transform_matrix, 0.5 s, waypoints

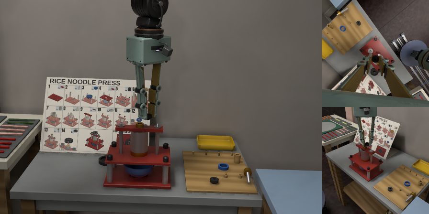R 677 187 1006, 0 0 -100, -94 -33 0, 28. Camera 194 -965 1406, 40 87 -30, 91 -41 3
matrix: 0.332 -0.943 0.004 0.677 -0.943 -0.332 -0.003 0.187 0.005 -0.003 -1.000 1.006; gripper: 0.028

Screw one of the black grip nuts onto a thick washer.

matrix: 0.811 -0.585 0.002 0.640 -0.585 -0.811 0.001 0.206 0.001 -0.002 -1.000 1.009; gripper: 0.017
